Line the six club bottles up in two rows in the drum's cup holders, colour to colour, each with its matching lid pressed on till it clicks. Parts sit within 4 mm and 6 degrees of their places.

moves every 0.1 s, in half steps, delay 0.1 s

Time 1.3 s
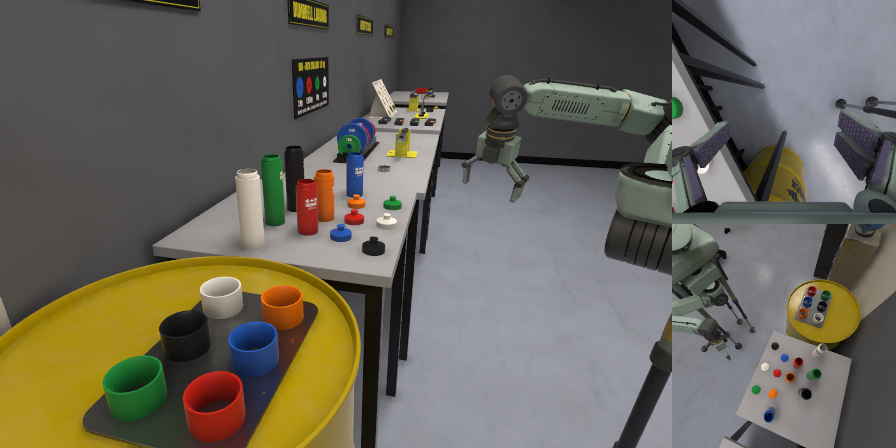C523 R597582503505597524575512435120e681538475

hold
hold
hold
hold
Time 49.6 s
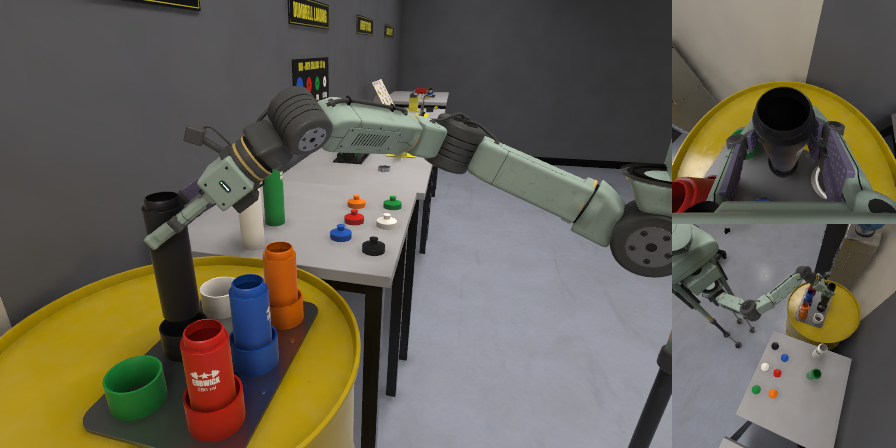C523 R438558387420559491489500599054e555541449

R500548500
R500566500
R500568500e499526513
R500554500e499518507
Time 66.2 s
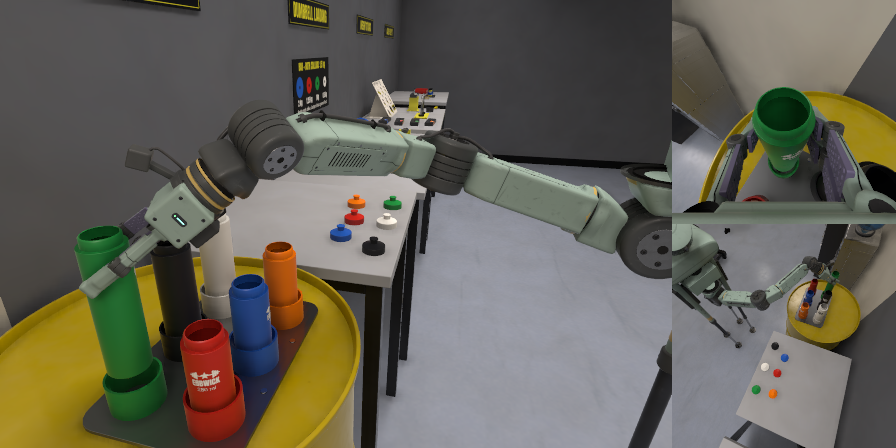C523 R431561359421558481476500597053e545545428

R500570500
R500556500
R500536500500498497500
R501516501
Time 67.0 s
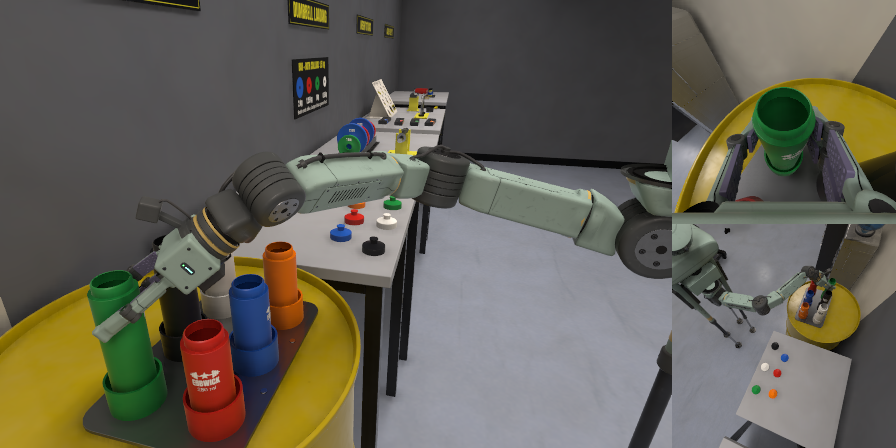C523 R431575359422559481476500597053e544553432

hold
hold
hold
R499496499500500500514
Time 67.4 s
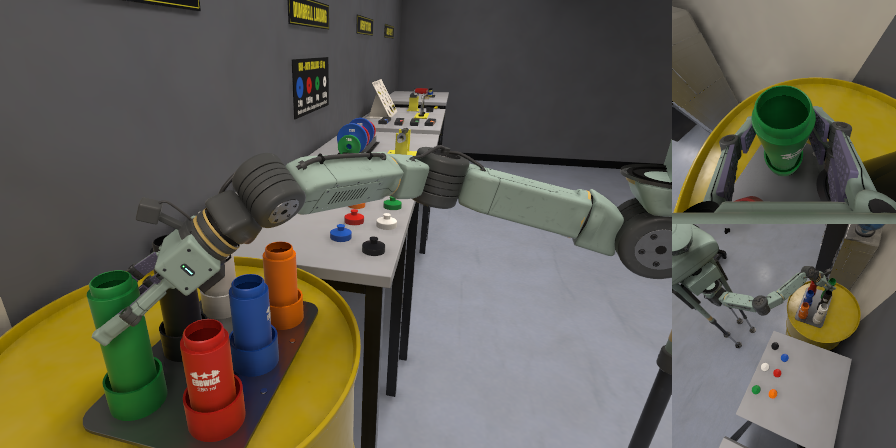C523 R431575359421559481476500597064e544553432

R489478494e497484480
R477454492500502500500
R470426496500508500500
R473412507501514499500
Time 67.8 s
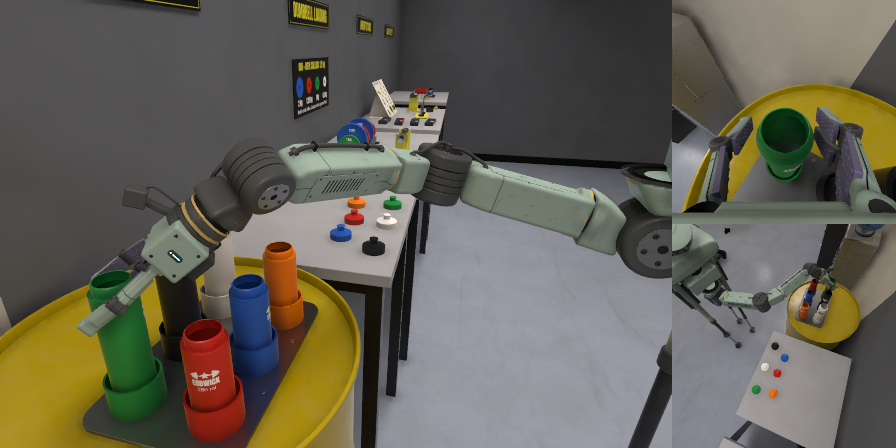C523 R427569358421559481477500597078e544550428

R495414528501516499500
R520430554500516500500
R544452577500516500500e527462572
R560474587500516500500e536466594
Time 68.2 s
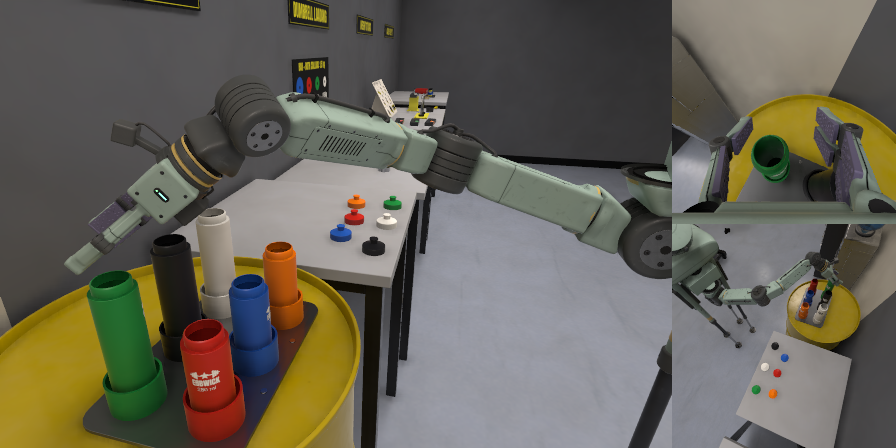C523 R428552366420559490488500599078e545543423

R570492591500518497500e536490600
R574502590500518497500e536504597
R576506588500518497500
R574508587500516497500e540514585
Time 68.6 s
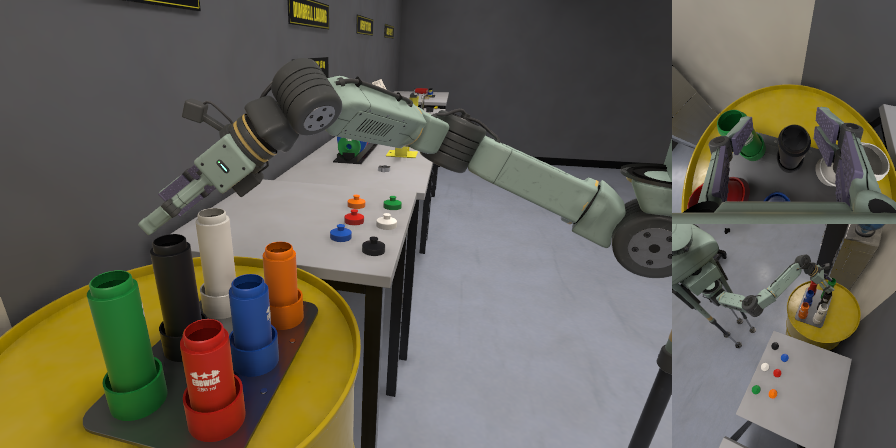C523 R443550385420560501501500600078e553539443

R577508590500518497500e543518582
R576510591500518497500e550510577
R574510587500518497500e557500570
R576512591500518497500e561502569
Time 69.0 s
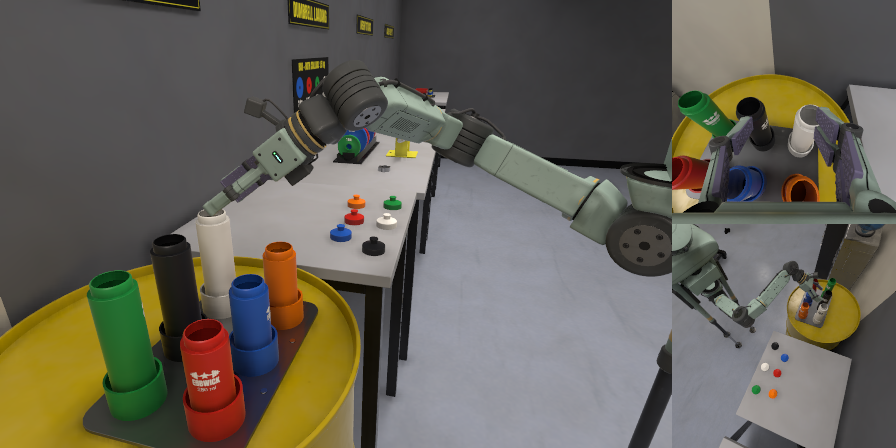C523 R459551404421560510513500599078e562541461

R573516591500518497500e564504566
R573518591500518497500e567506563
R573522591500518497500e570510560
R573524591500518497500e571514556
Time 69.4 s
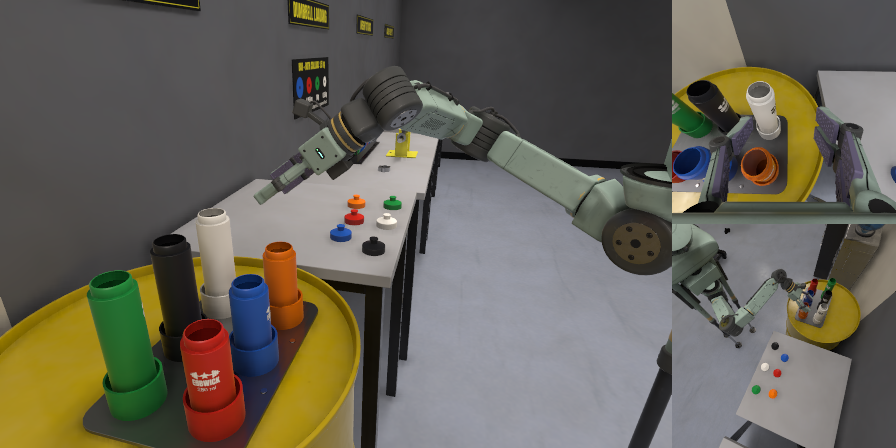C523 R475554423423561520526500597078e576542475

R570530591500518497500e573518552
R567532591500518497500e575522549
R564534591500518497500e577524545
R566538593499518499500e581526540
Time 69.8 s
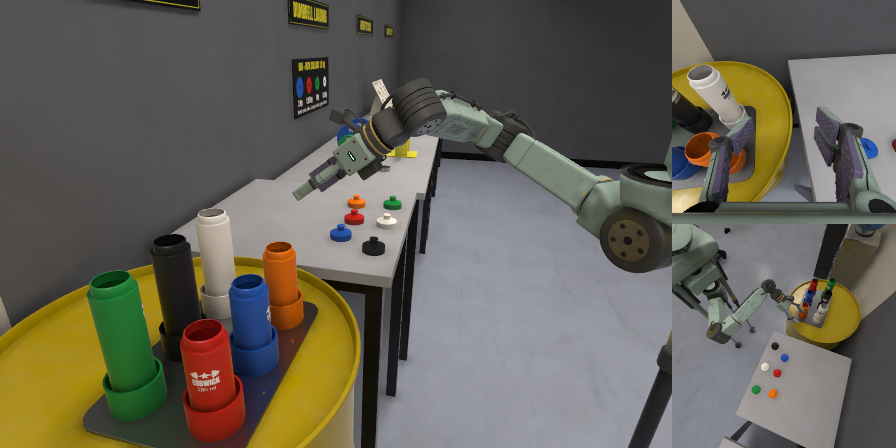C523 R489560442427562530538500593078e591546486

R566540593499518499500
R562542591500518497500
R560544590500518497500
R560544590500518497500
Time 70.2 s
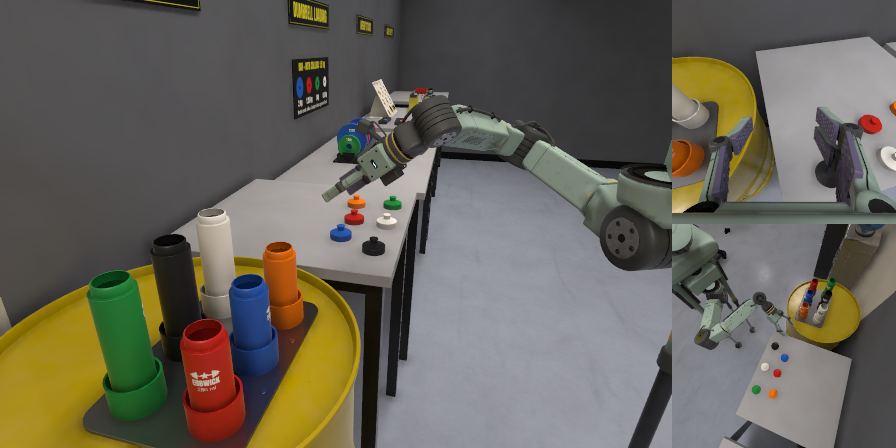C523 R501567459431562537548500588078e609552494

R559542589499516499500
R559542589499516499500e582530511
R560546590499518499500
R560544587501518499500
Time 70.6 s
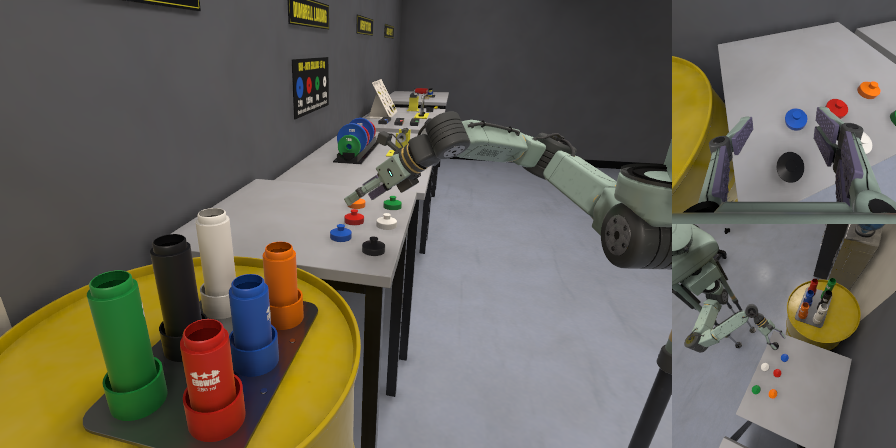C523 R514577479437563545558500581078e626560498

R562544589501518499500
R560542590499518499500
R560542590499518499500
R557540584499516499500
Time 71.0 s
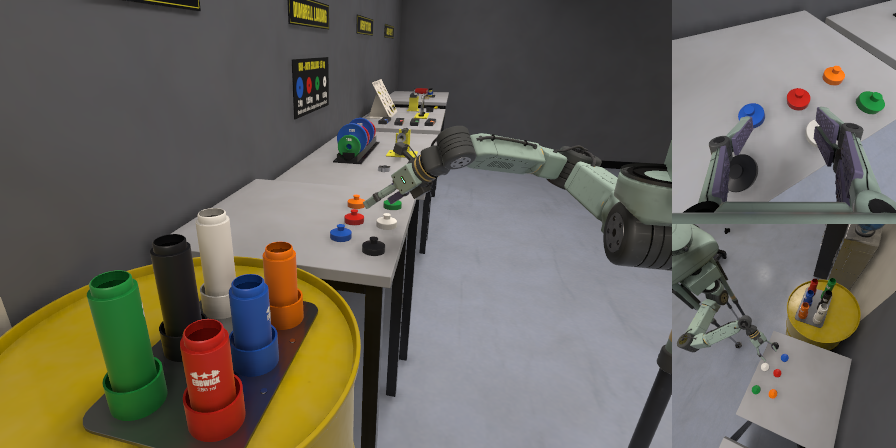C523 R528587500444564553569500572078e643568498

R546534568500512500500
R531522545500508500500
R516512521
R504502507
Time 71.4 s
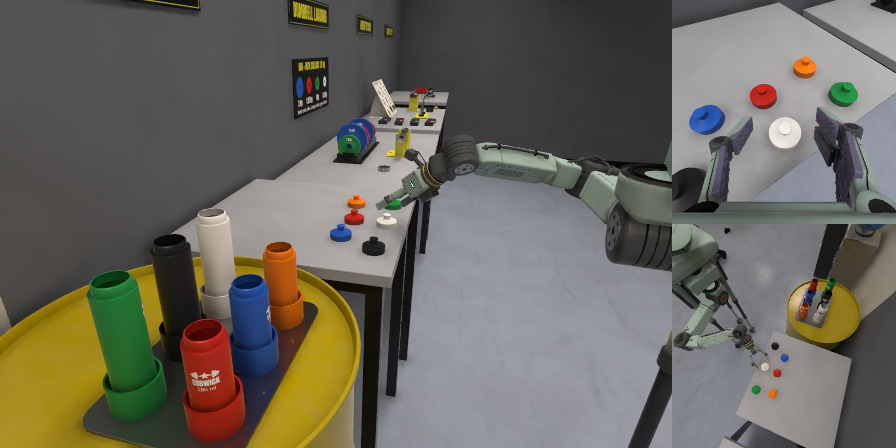C523 R537593513449564557575500566078e654574496

hold
hold
R494516503
R492532506
R489544506
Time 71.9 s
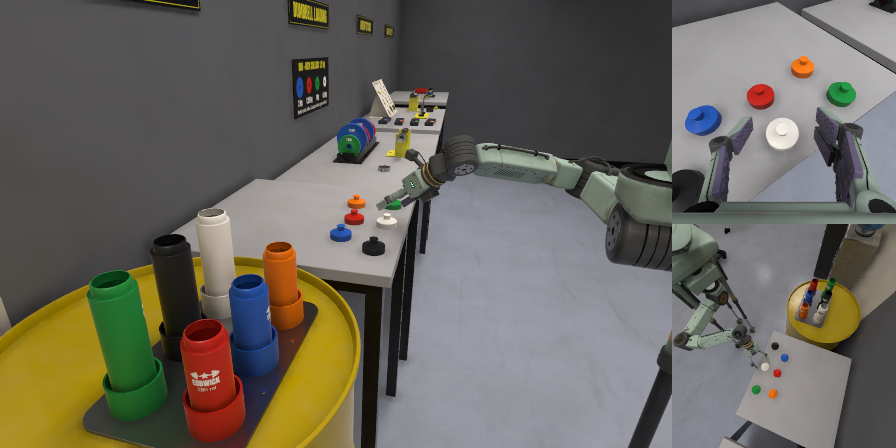C523 R536594513449564557575500566078e654574495

R492544506
R494534503
R499524501500500500462
R500514500
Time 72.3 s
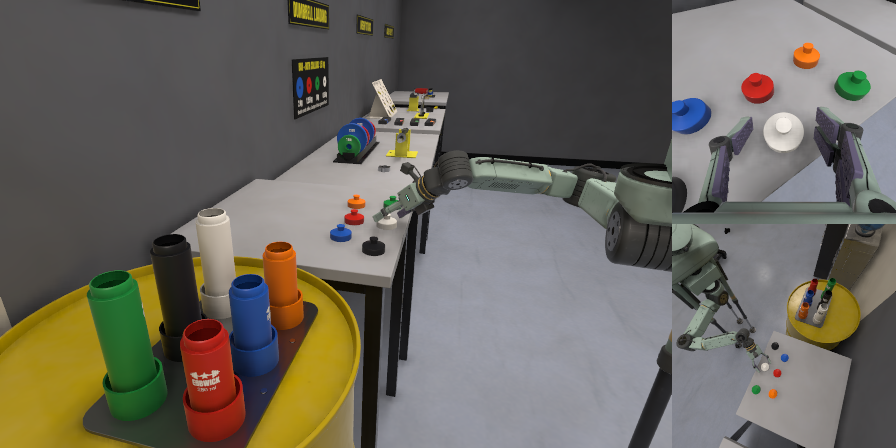C523 R535603514449564557575500566078e653579495

R500506500
hold
hold
hold
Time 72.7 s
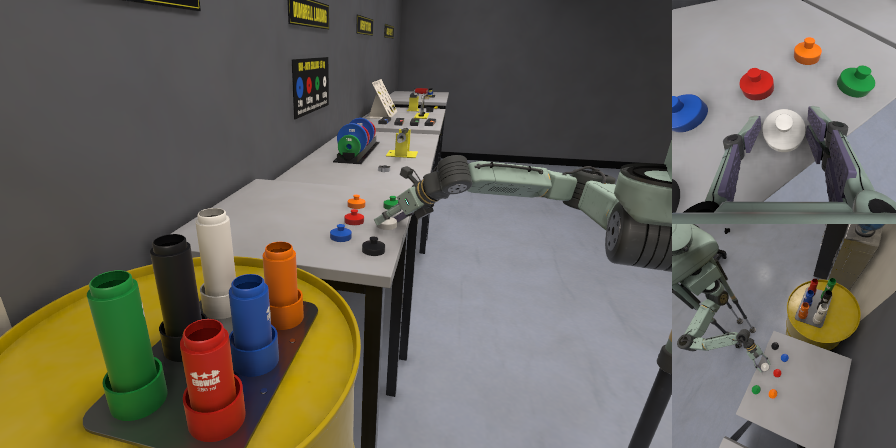C523 R535605514449564557575500566055e654580495

R487486485
R471468469500496500500
R454450449500490500500e451460513
R444440437500484500500
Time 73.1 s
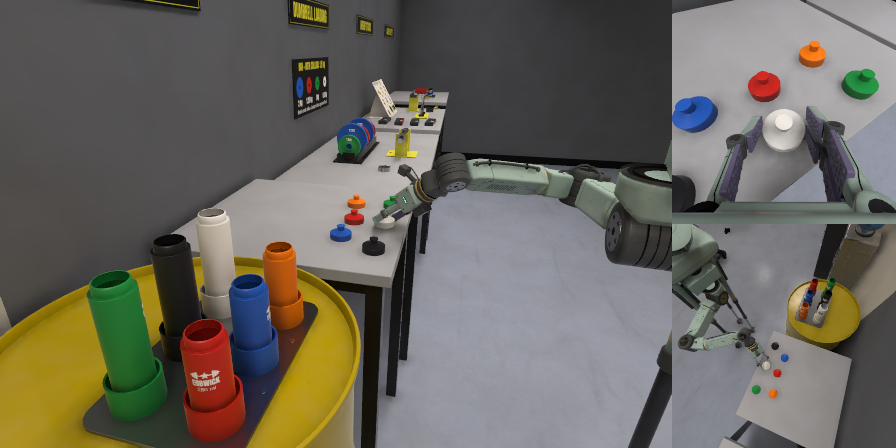C523 R532602511448564557574500567054e650578496

R439436431500482500500
R436438428500480500500
R437438427500480500500
R436438426500480500500
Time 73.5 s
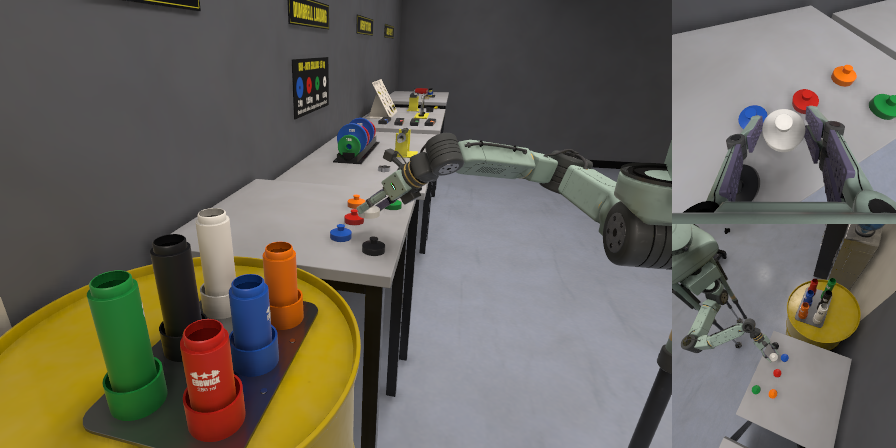C523 R519589497442564550566500576054e637569499

R433442426500480500500
R433444426500480500500
R434444424500480503500
R434448424500480503500e429464484
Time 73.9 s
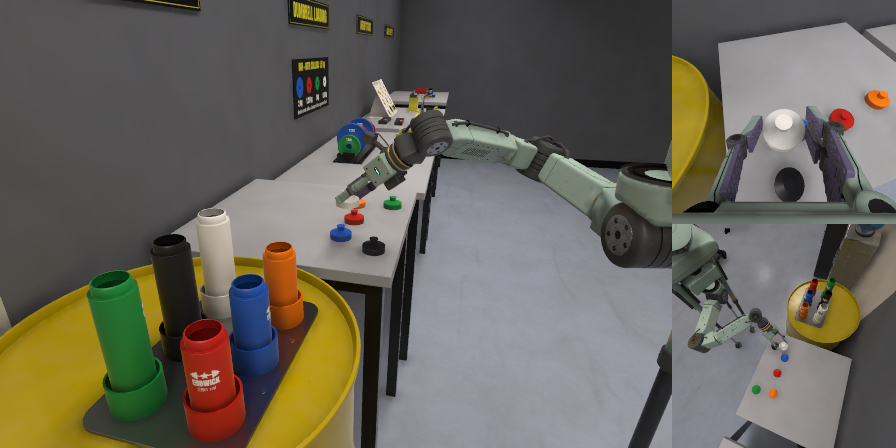C523 R505576481436565541554499584054e621561498

R431448421501480501500e429462481
R431450421500480500500e422464474
R430450420500480500500e426468472
R431452421499480501500
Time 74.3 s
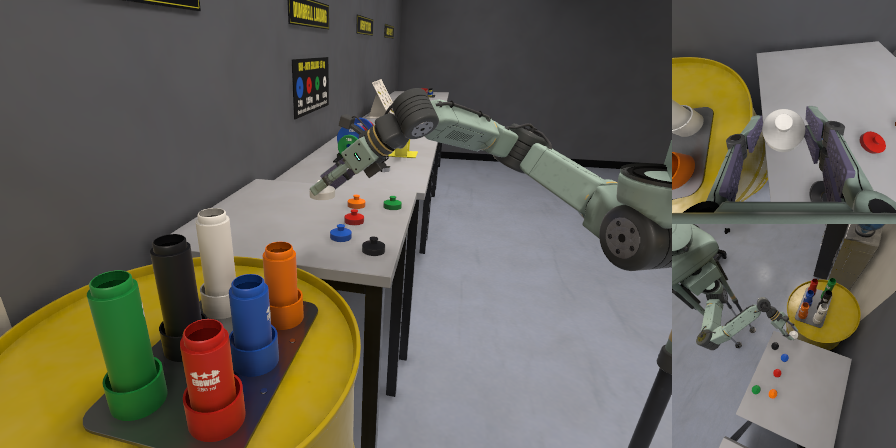C523 R491565465430564532541500591054e605553494

R431456421500480503500
R429460419501480501500
R429466419500480500500
R429470419499480501500e432482452
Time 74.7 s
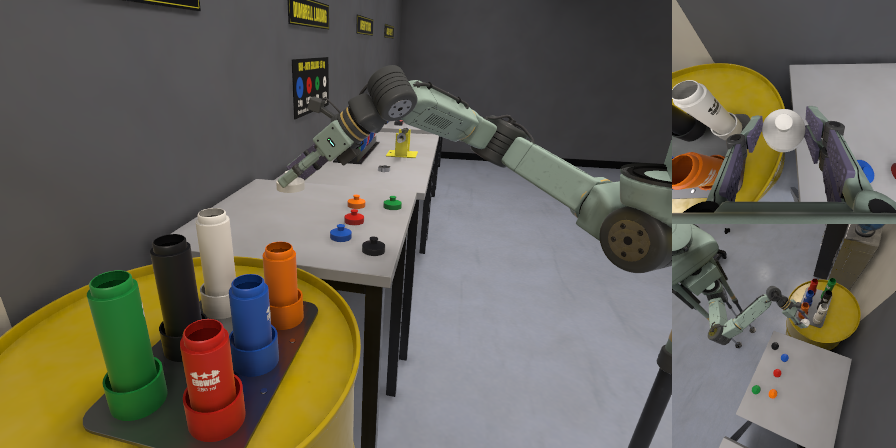C523 R478557450427564522529500596054e589548485

R427476417500480503500e433484448
R429486416501482501500e433492445
R429498416500482503500e434500444
R431506421499482501500e440508447
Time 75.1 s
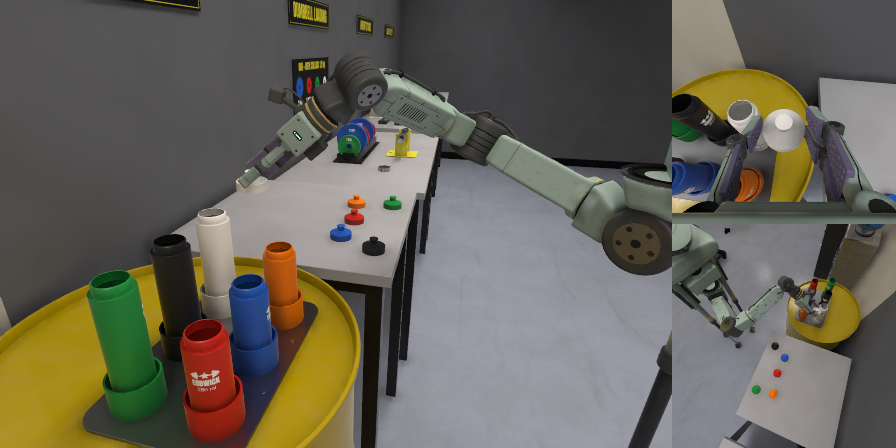C523 R463551432425565512515500599054e574544474

R444512437499486501500e452510455
R463514458501492501500e470506471
R481510479
hold
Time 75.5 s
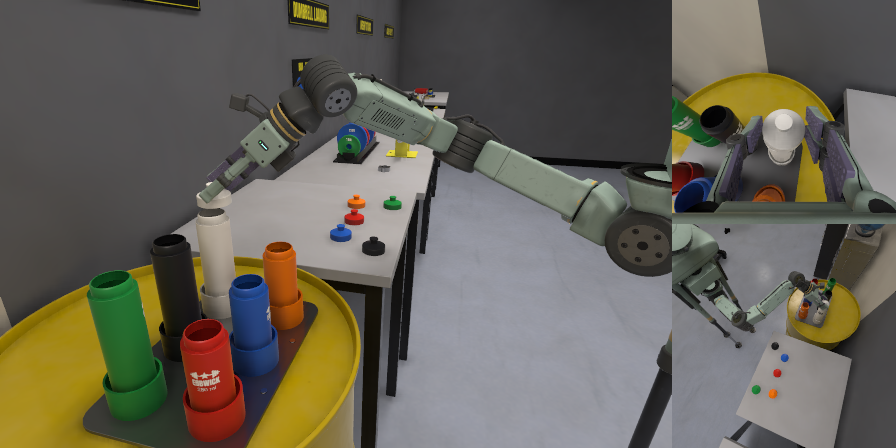C523 R449552416424564503504500600054e563545464

hold
R501502501
hold
R500506500
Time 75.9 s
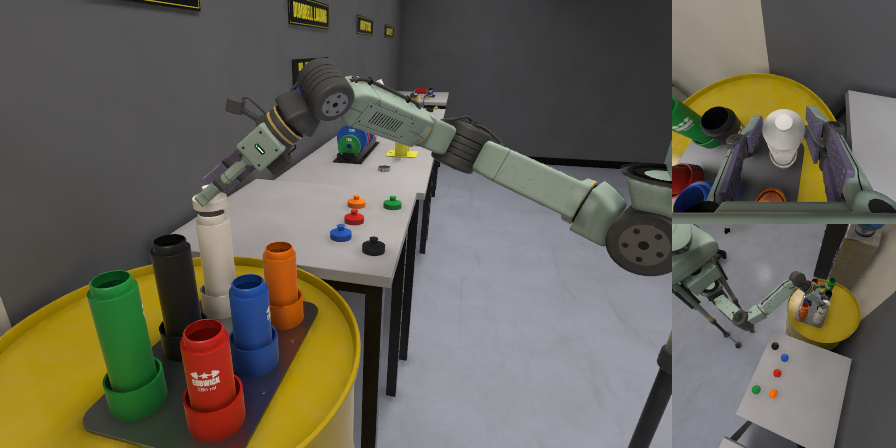C523 R448553415423564503503499600054e563546464

R499512501
R500520503
R500526503
R500532500
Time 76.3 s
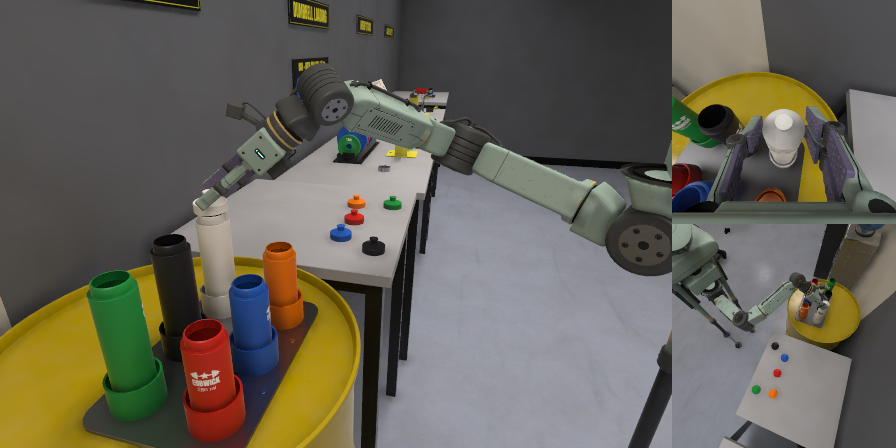C523 R448555415423564503503499600054e563547464

R499532499
R497530500
R496538501
R494538503
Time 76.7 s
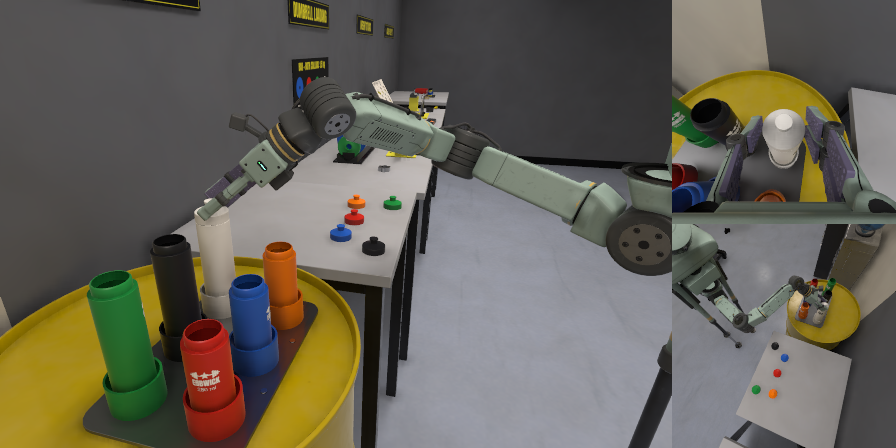C523 R448559415422562503503500600054e563550466

hold
hold
R496520501
R497506503500500492510
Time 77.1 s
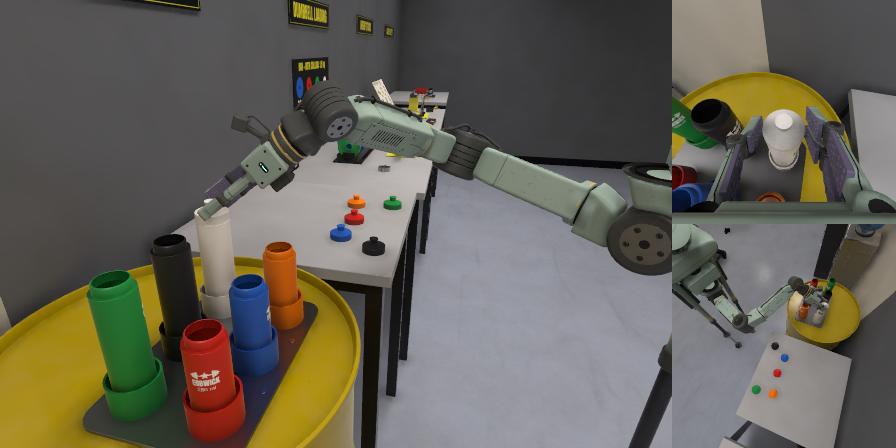C523 R448559415421561503503500600054e563551466

R499502501
hold
hold
R504500501500500500514
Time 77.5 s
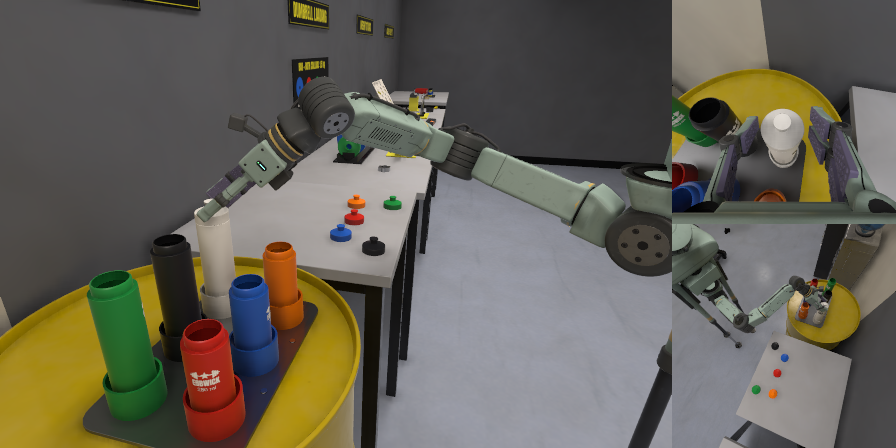C523 R448559415423564502503500600064e563550466

R521504507500502500500
R545510517500504500500e533494532
R568514536500510500500
R582518556500514500500
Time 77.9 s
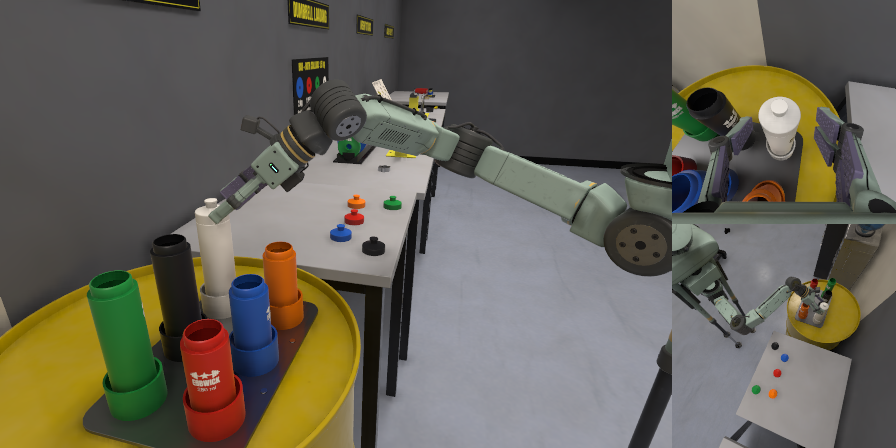C523 R453560416423564504505500600078e566550469

R581520571499518499500
R578522583500520497500
R569520587501520499500
R564520597500520500500e575506546
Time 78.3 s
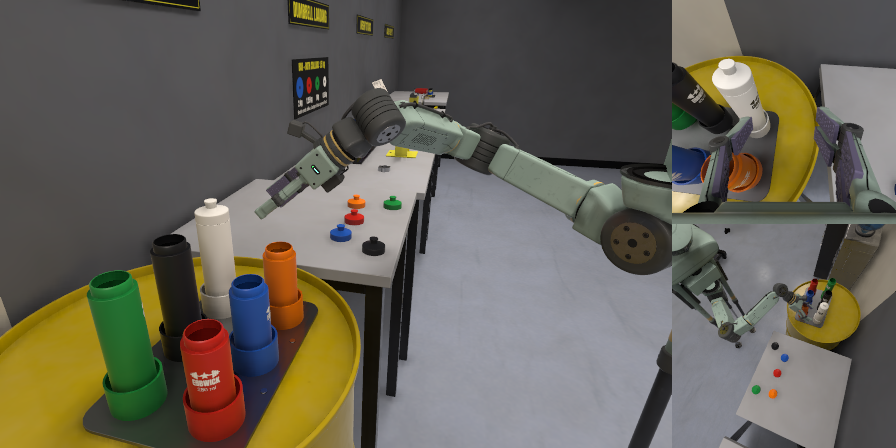C523 R470564430424564513517500599078e580551481

R559518600499520499500e575512543
R557518601499520499500e571516536
R555520601501520499500e572514532
R553522603501520499500
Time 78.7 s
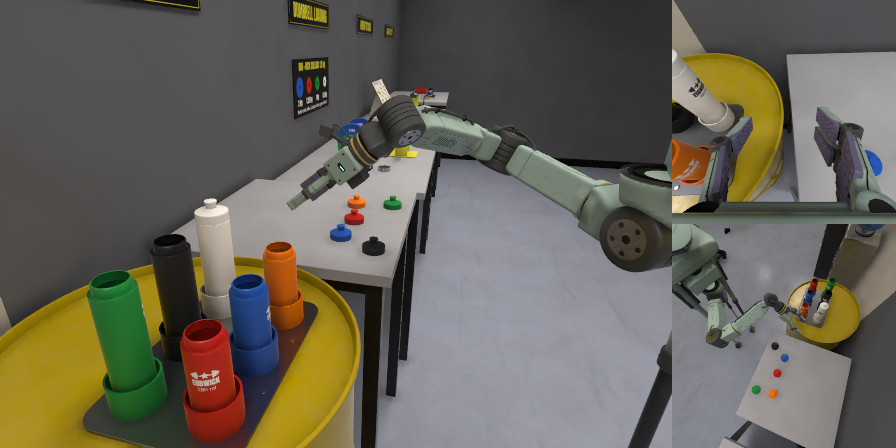C523 R484569454427563525532500595078e596554490

R550522600500520500500
R549526599500520500500
R549530596500518500500
R550532600501520499500
